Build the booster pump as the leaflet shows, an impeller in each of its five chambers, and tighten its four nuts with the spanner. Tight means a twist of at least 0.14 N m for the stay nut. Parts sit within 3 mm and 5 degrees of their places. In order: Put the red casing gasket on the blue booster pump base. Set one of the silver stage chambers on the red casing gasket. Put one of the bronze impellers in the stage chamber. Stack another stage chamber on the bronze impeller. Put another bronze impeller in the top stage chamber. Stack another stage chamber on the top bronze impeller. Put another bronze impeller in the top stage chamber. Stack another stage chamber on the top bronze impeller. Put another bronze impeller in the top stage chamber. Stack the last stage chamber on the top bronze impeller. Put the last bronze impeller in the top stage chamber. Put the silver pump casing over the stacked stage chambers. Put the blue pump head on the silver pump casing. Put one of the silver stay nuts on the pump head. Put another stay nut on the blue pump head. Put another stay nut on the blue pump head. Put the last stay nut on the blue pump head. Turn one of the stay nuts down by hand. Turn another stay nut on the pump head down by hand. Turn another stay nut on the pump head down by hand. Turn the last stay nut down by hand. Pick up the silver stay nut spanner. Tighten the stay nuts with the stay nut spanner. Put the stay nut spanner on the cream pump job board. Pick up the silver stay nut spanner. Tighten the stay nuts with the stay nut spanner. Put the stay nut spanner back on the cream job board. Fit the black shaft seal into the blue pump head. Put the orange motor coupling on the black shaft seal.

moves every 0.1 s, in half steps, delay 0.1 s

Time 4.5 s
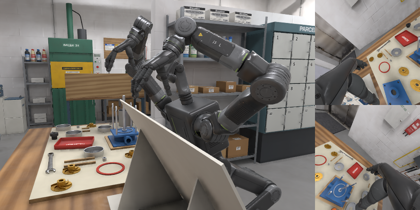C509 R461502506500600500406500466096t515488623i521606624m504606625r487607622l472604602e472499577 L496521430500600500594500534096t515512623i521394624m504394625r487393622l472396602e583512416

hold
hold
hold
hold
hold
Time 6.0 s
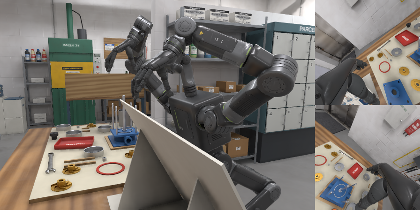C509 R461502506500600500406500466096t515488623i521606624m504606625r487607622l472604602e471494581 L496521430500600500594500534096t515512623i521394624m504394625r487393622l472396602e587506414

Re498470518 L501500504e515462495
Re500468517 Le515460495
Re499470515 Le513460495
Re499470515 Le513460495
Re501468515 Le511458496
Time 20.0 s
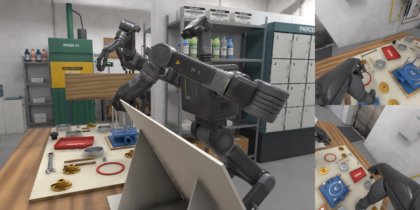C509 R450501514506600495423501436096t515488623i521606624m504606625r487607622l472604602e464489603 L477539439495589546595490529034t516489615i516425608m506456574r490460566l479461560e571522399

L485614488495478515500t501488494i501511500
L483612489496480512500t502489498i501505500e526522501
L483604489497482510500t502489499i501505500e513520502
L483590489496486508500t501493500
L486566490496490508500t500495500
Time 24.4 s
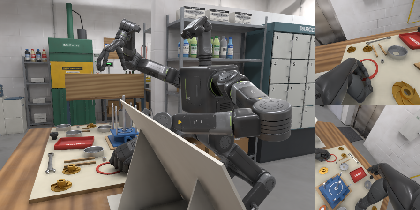C509 R451501514506600495423501436096t515488623i521606624m504606625r487607622l472604602e464489603 L470585434475589538587504548000t519464605i519446608m507456567r490460560l479461554e578535401

L501490504
L501480502m500499499r499499499l500499499
L503470501i500502499
L503464501t501498499m500500501r499499500l500499500
L501456504500502500500m500500502r500499501l500500501
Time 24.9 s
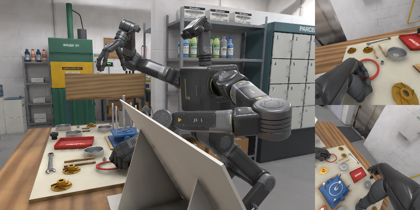C509 R450501514506600495423501436096t515488623i521606624m504606625r487607622l472604602e464489603 L470583434475589538587503548000t517465606i519447608m507456565r490459558l479460553e578534401

L500448506501504502500r500500502
L502434516501508504500m500500502l501500501
L503424527502510506500
L505412543503514508500
L505410556505518509500e492476496
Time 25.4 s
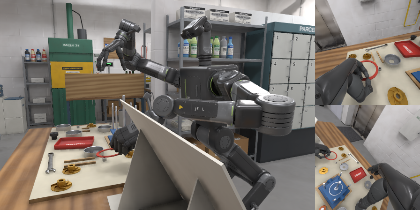C509 R450501514506600495423501436096t515488623i521606624m504606625r487607622l472604602e464489603 L470569436475588540589505545000t518465606i519446608m507456568r490459560l479460554e578531400

L504412566506522511500
L505414573507524513500
L505420579507526513500
L505422581508524512500
L507428585510524511500
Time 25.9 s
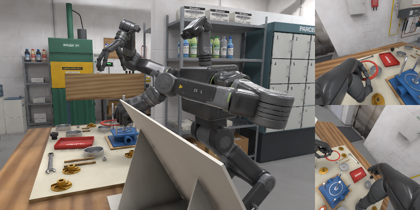C509 R450501514506600495423501436096t515488623i521606624m504606625r487607622l472604602e464490603 L471549452475584549595512528000t518465606i519446608m507456568r490459560l479459554e575527399

L506430589510526511500
L506436594510526511500t500497499l500500501
L506440594510524511500
L507446597512522509500
L508454599510522509500
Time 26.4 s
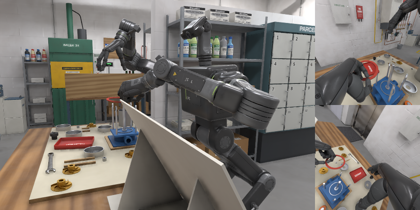C509 R450501514506600495423501436096t515488623i521606624m504606625r487607622l472604602e464490603 L472532474479577560598519509000t518464606i519446608m507456568r490459560l478460555e564527400

L507464597509518507500e433500520
L506474589508514506500e437498520
L506484570506510504500
L504492547503508503500
L502496525
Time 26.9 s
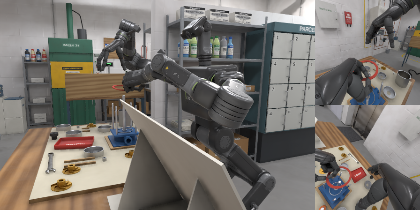C509 R450501514506600495423501436096t515488623i521606624m504606625r487607622l472604602e464490603 L473524496484572568597524497000t518464606i519446608m507456568r490459560l478460555e549527404

hold
hold
hold
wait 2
L502500499
hold
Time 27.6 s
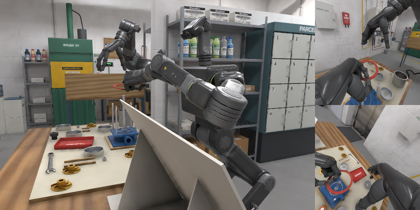C509 R450501514506600495423501436096t515488623i521606624m504606625r487607622l472604602e464489603 L473524499485571568597525495000t518464606i519446608m507456568r490459560l478460555e547527405

hold
hold
L501508502500496500500
L500520500500492500500
L502534499500492500500
L504542501500494500500
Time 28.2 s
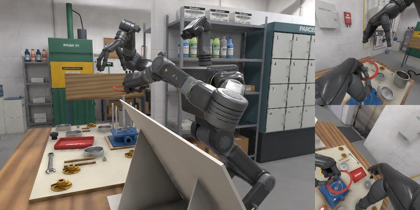C509 R450501514506600495423501436096t515488623i521606624m504606625r487607622l472604602e464490603 L473527498483571568597524499000t518464606i519446608m507456568r490459560l478460555e547529405

L503540501500496500500
L503536501
L501540502
L503550501
L503558501
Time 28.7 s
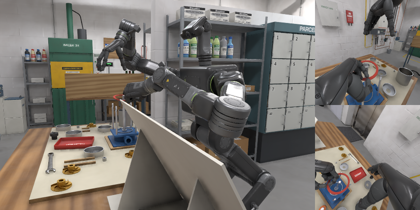C509 R450501514506600495423501436096t515488623i521606624m504606625r487607622l472604602e464490603 L473538498482571568597524501000t518464606i519446608m507456568r490459560l478460555e550534405

L502564499
L501568502
L501568502e518530504
L501568502e518528504
L502568499
